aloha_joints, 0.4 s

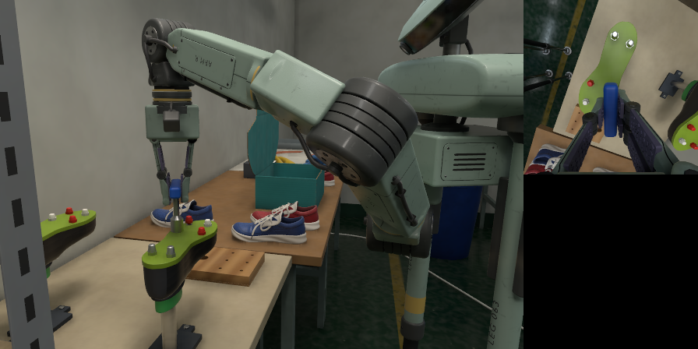R joints -60 121 64 100 54 106 -146, 632 -9 247, 1 0 -100, 100 5 1, 16. Torso joints 576. Camera 568 680 420, -12 -97 -21, -99 12 0
[-1.047, 2.110, 1.116, 1.752, 0.940, 1.852, -2.550, 0.14, 0.576]

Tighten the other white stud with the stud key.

[-0.965, 1.970, 1.022, 1.755, 1.038, 1.980, -1.774, 0.00, 0.577]
